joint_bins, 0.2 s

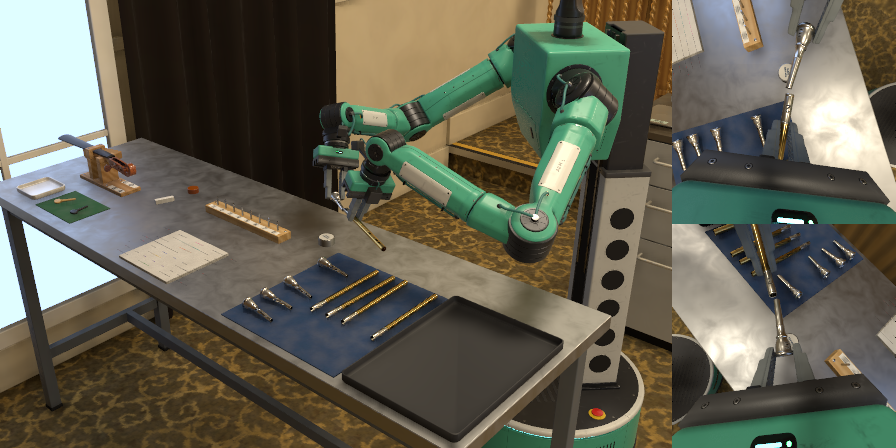R joints 58 2 -52 74 -115 78 -54, 661 150 968, 6 60 -80, 94 22 24, 26. L joints 44 51 -38 108 -114 86 -32, 617 289 974, 32 -25 -91, -91 -33 -23, 12. Torso joints 666. Camera 706 1985 1782, -2 -90 -44, -100 3 -2

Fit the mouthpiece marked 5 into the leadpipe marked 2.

128 127 127 129 127 128 130 1 128 128 128 128 128 128 128 0 128
